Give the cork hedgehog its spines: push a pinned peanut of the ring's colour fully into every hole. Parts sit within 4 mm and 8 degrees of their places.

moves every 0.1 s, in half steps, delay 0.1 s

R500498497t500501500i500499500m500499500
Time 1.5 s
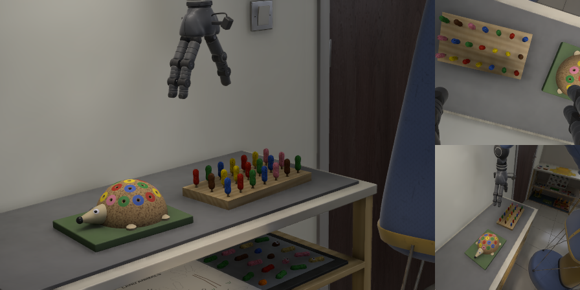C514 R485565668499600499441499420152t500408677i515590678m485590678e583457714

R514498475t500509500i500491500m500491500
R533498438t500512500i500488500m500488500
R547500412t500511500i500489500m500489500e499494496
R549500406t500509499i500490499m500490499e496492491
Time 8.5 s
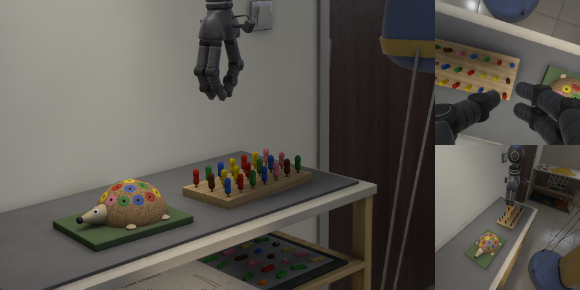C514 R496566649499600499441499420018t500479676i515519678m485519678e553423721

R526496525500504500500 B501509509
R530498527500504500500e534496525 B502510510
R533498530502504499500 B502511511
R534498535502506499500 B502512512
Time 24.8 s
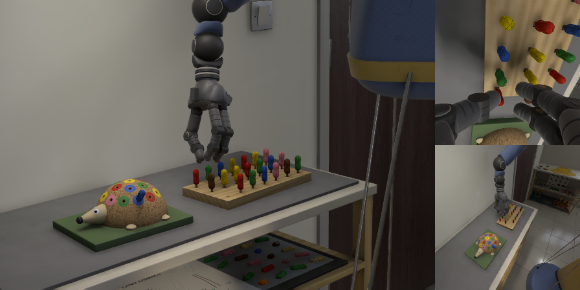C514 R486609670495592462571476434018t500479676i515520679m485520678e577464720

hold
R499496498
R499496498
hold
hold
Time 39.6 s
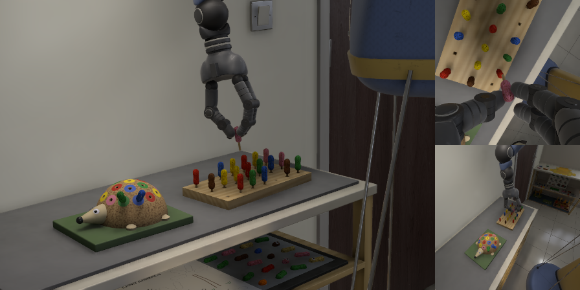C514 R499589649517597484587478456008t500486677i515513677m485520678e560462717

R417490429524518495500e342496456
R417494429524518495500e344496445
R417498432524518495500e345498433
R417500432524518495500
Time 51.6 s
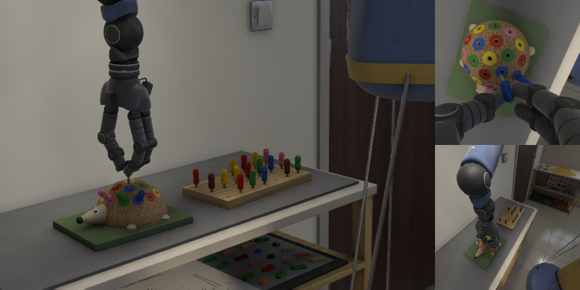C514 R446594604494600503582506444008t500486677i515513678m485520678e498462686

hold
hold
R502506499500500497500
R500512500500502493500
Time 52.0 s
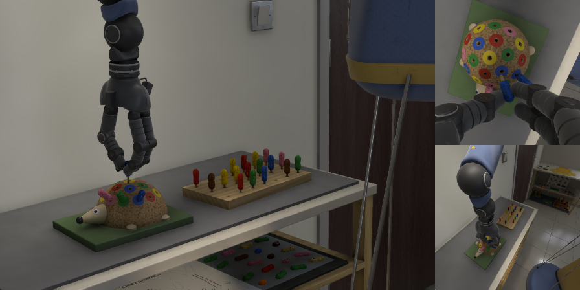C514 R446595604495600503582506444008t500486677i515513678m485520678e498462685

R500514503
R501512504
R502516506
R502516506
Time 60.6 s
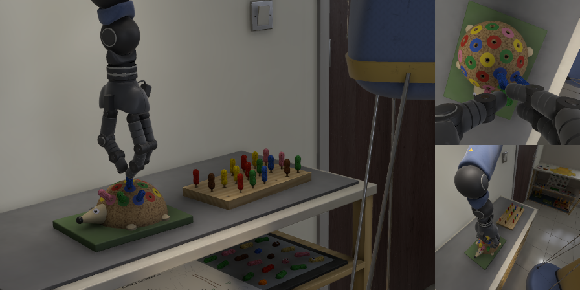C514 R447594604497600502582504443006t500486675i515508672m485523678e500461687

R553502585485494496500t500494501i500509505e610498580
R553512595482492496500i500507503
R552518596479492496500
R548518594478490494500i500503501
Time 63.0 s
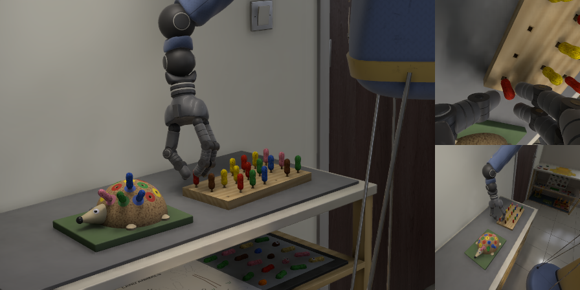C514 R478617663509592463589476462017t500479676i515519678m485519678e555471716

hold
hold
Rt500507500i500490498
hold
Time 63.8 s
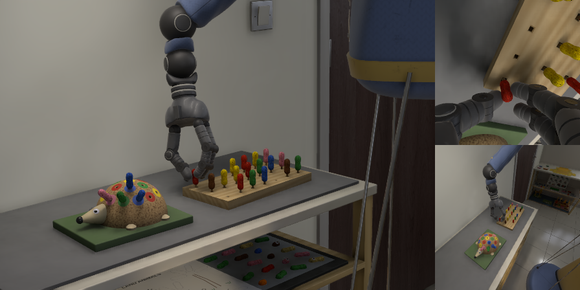C514 R478617663509593463589477462010t500483677i515512677m485519678e555471716

Rt500510498i500487495
Rt500512496i500486493
Rt500512495i500486494
hold
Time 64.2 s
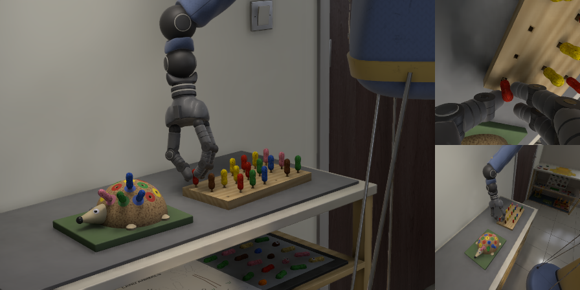C514 R478617663508593463589477462008t500486678i515513678m485519678e555471716

hold
R502476499
R502454493
R500438470506498505500
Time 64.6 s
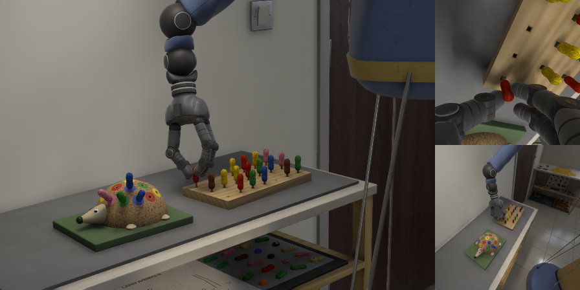C514 R478613662508593463589477462008t500486677i515513678m485519678e557469716

R498436444512496513500e522472506
R496446418518494521500e511478504
R496462408522492526500
R497476405523492528500
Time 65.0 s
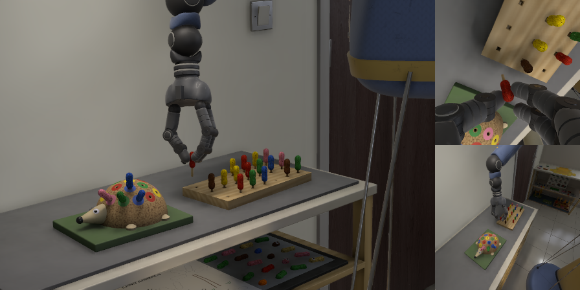C514 R477603648497597475593494464008t500486677i515513678m485519678e560465717

R495478414523492528500
R498486414522492526500
R497488415523492528500e456512488
R495492416523492528500e442518483
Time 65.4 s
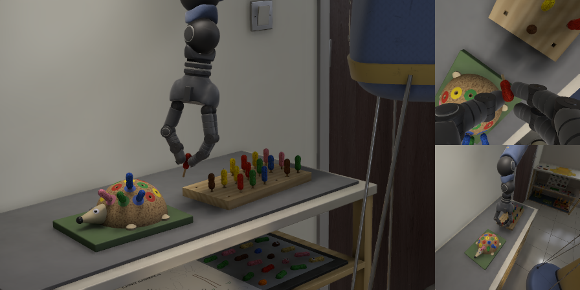C514 R475599629476597493593521471008t500486677i515513678m485519678e553467715

R495494414523492528500e426524475
R492498409523494528500e408538467
R488498407523494528500e387542452
R483506413521494524500e379544438
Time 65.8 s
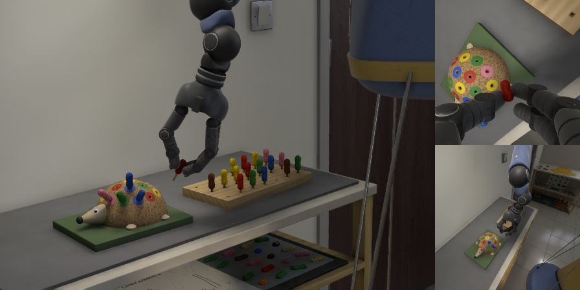C514 R473599613460591505589540479008t500486677i515513678m485519678e531473707

R477512422518494521500e396562438
R475516446512496516500e449568458
R477522472507498510500e487554482
R485514494e506524495
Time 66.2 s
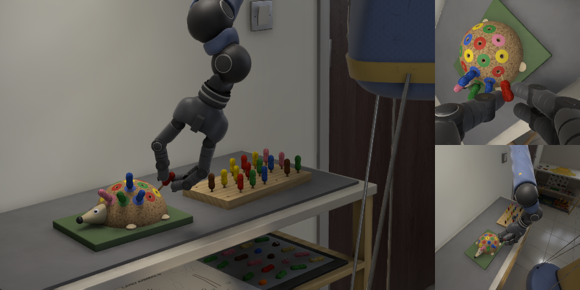C514 R468603602450586511585552486008t500486677i515513678m485519678e516485696

Re510506503
hold
hold
R501496494
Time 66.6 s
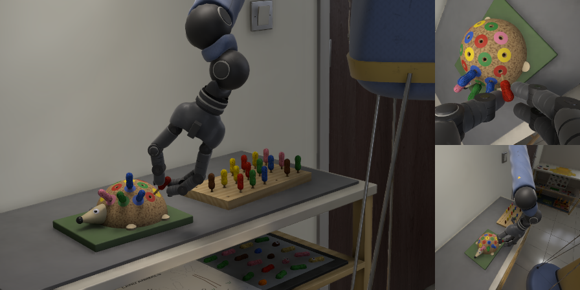C514 R467604602449585512584552486008t500486677i515513678m485519678e516486696

hold
R501496494
hold
hold
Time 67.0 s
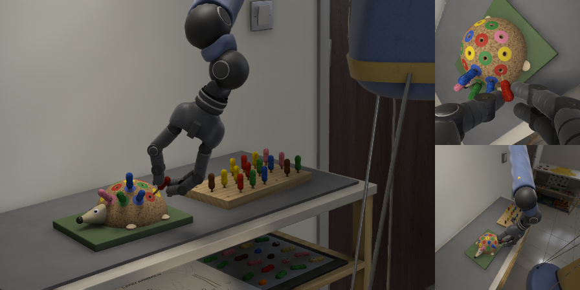C514 R467604602449585512584552486008t500486677i515513678m485519678e515486696

hold
R500500500503500500500
R496506505504500502500
R492508506
R492508506
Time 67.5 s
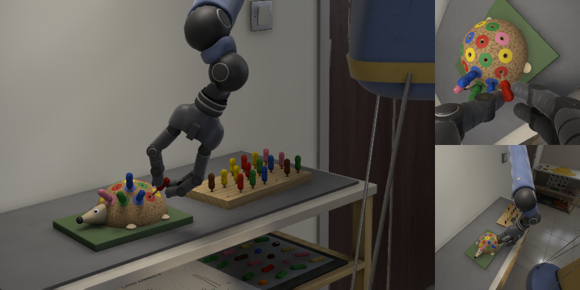C514 R466605603448585513584553487008t500486677i515513678m485519678e516487696

R491508504
R489510506
R486512505
R486514508
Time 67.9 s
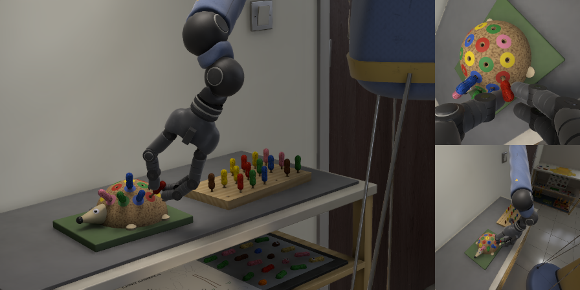C514 R463608605448585513584553487007t500486677i515513678m485519678e518488697

R489508506
hold
R499498498
hold
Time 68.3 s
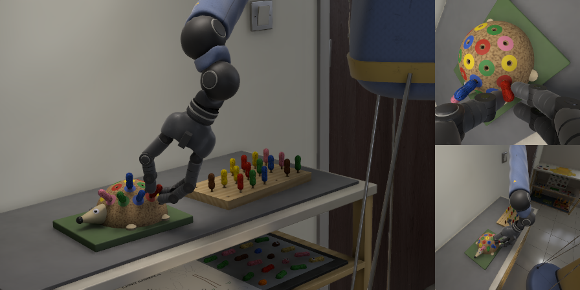C514 R462609606448585513584553487007t500486677i515513678m485519678e519488698

Rt500500499i500494498
Rt500500499i500498499
R500498497t500499500i500501500m500501500
R502496496t500499500i500502500m500503500
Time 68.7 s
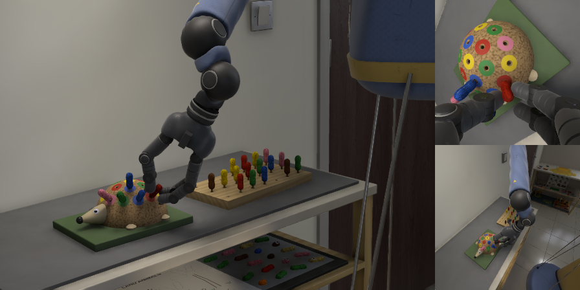C514 R462609606448585513584553487010t500485677i515514678m485519678e519488698

R504494495t500498500i500503500m500504500
R515482486t500496500i500504500m500505500
R530468483m500502500
R549458498495500494500t500495500m500498500
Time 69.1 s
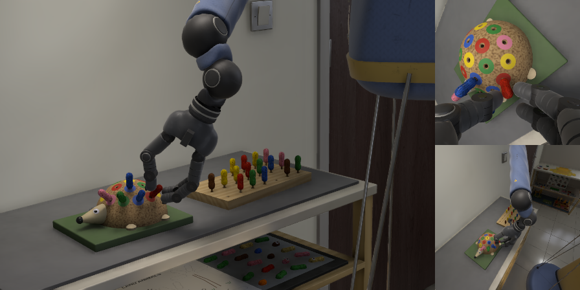C514 R465606604448585513584553487017t500481677i515518678m485524678e518488697

R559456526492500486500t500497500m500496500
R558464551487502480500
R549476566484502475500e627446570
R541486574480500473500t500500499e637444560
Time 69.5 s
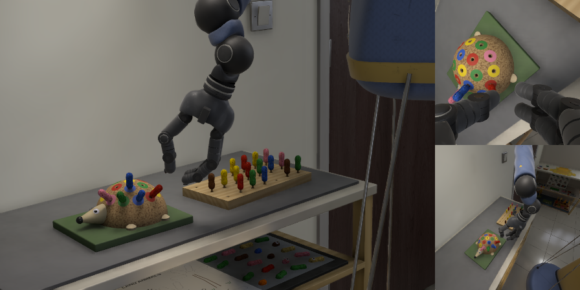C514 R477599616462592504591538482019t500478677i515519678m485520678e536478708

R535488576477500470500
R532492576479500468500
R530494577479500468500
R529498576477500470500
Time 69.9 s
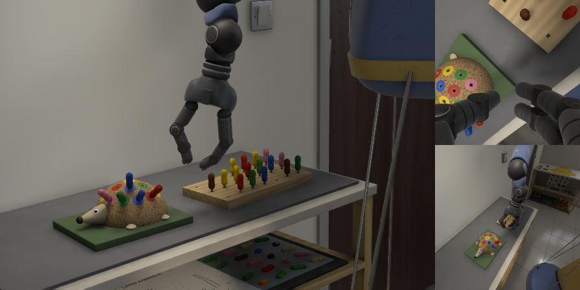C514 R484599630480598491596518479018t500478676i515519678m485520678e558470717

R529500578476502468500
R531504582479502468500e540484507
R529508586479502468500
R529516583481500472500
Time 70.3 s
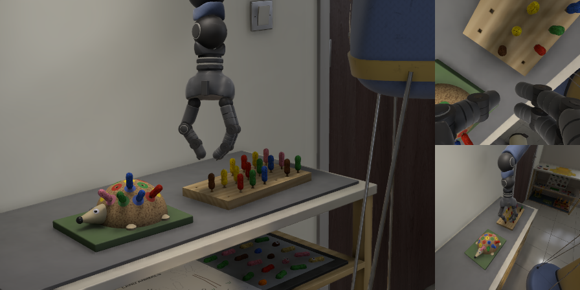C514 R491600649504596473597489477019t500478676i515519678m485520678e569466719

R526524575485500476500
R522532556490500483500
R516536535493500488500
R508526514
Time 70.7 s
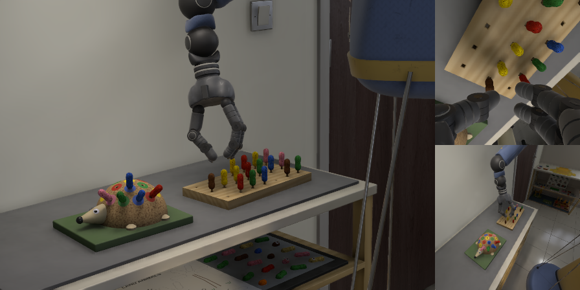C514 R495608660515593466595476478019t500478676i515519678m485520678e569468719

R502510503
hold
hold
R500514497500500500500
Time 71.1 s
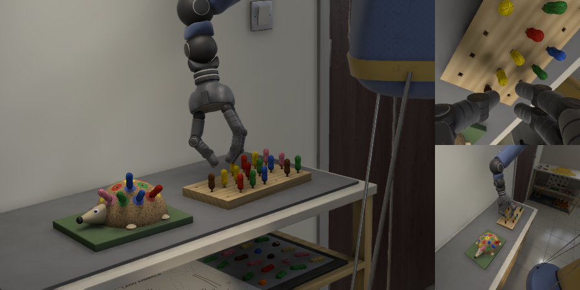C514 R495608660515593466595476478019t500478676i515519678m485520678e568469719

R499532498e482510496
R499542498e476514495
R499536498
R500520497
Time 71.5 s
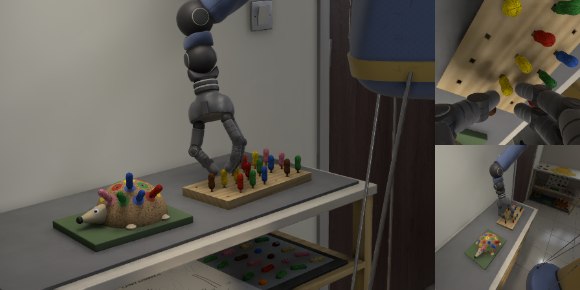C514 R495617660516593466595476478019t500478676i515519678m485520678e564472718

R503504498
hold
hold
hold
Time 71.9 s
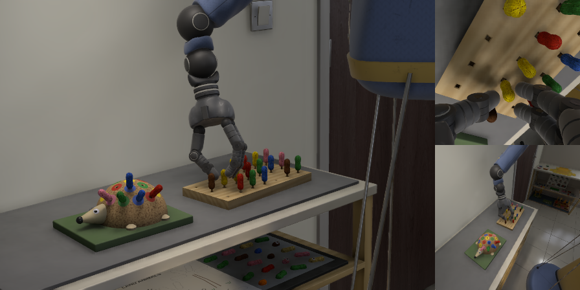C514 R495617660515593466595476478019t500478676i515519678m485520678e564472718

hold
R500498500
hold
hold
hold
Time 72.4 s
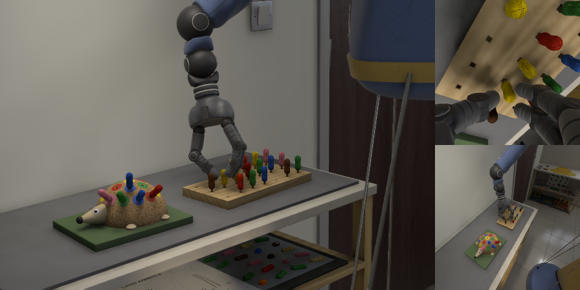C514 R495617660515593466595476478019t500478676i515519678m485520678e564472718

Rt500508500i500489497
hold
Ri500489497
Rt500505500i500490498
Rt500507499i500490497
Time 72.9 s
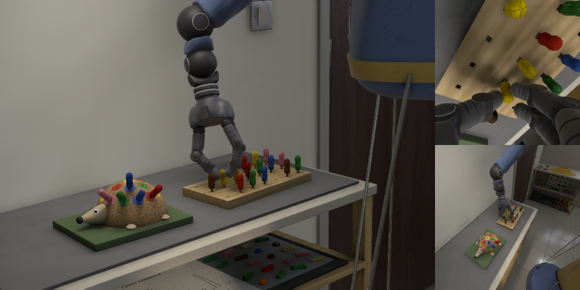C514 R495617660515593466595476478010t500483677i515512677m485520678e564472718

Rt500509498i500489497
Rt500511497i500487495
Rt500512495i500486494
Rt500513494
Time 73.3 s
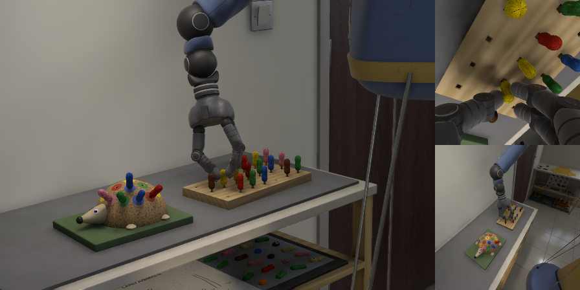C514 R495617660515593466595476478008t500485678i515512678m485520678e564472718

hold
hold
R500476497
R500454497500500503500
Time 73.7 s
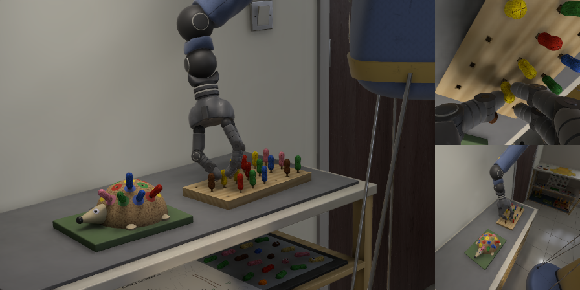C514 R495616660515593466595476478008t500486677i515513678m485520678e565472718

R501430492502500509500
R502416479502500519500
R496422458503500528500
R492440439504500532500e572486506
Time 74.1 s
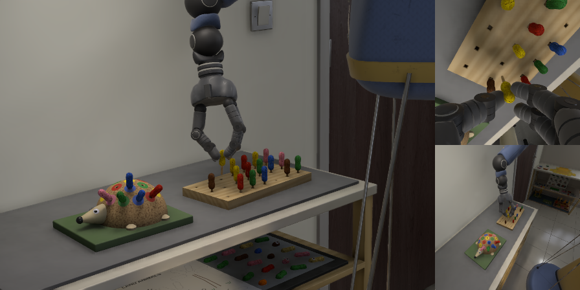C514 R494601656504594467597489478008t500486677i515513678m485520678e579467720

R486462428504498535500e558492504
R482478426502498536500
R481490427502500536500
R482494429503500538500
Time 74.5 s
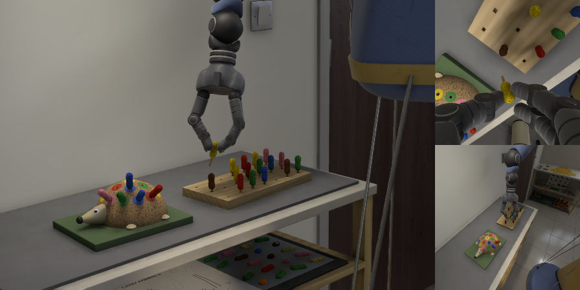C514 R490595642480593470597513479008t500486677i515513678m485520678e587467721

R479500428503500538500
R476502428502500539500
R472508429502500539500
R466516428503500538500e488534497
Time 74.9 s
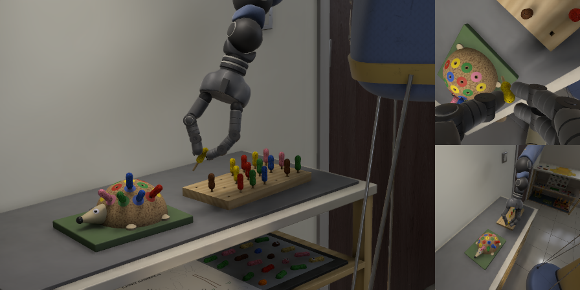C514 R484596627457586472590539480008t500486677i515513678m485520678e590472720

R459524436502500533500
R455530446502500529500
R458532464501500522500
R466528481501500514500
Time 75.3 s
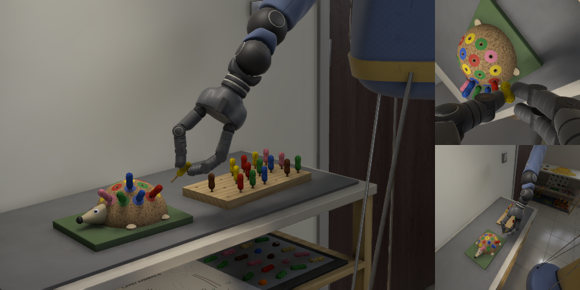C514 R475601617442577473581555481008t500486677i515513678m485520678e581481719

R480518493
R495506496501500504500
hold
hold
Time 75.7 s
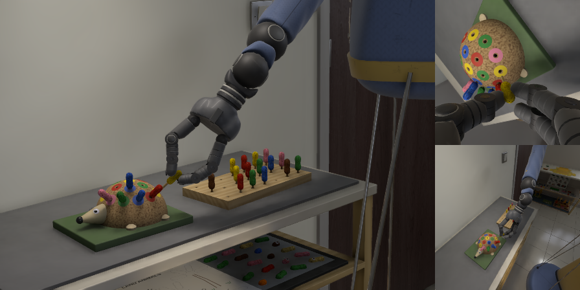C514 R472603616439575474579558481008t500486677i515513678m485520678e579483718

R496502498502504499500
R489506498505508496500
R487508500506506498500
R487508500
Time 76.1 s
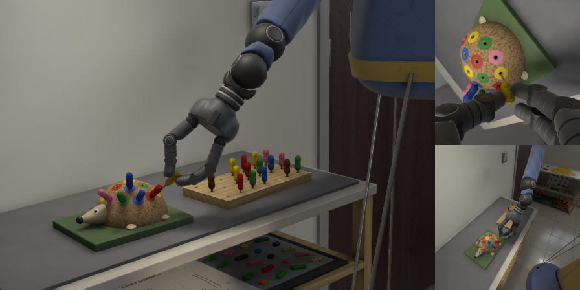C514 R470605616439576477579558479008t500486677i515513678m485520678e576485718

R488510501
R487510500
R484512499
R482514499e478502497
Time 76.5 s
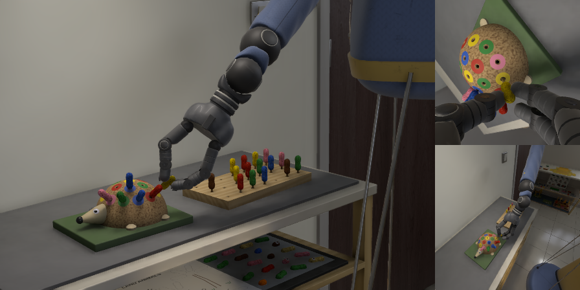C514 R468607617439576478579558480007t500487677i515514678m485520678e573486717

R486510501
R492504499
hold
hold
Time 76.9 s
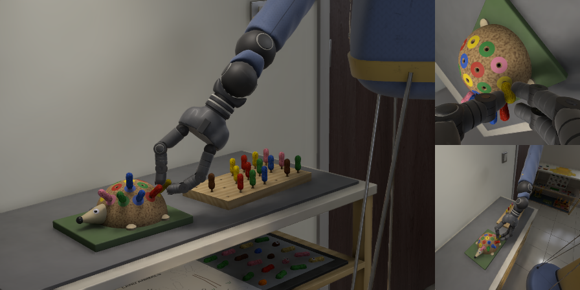C514 R466609617439576478579558480007t500487676i515514678m485520678e570486717

Rt500499500i500496499
R499498498t500501500i500499500
Rt500499500i500501500m500502500
R502496496t500498500i500502500m500503500
R515484494t500496500i500503500m500505500
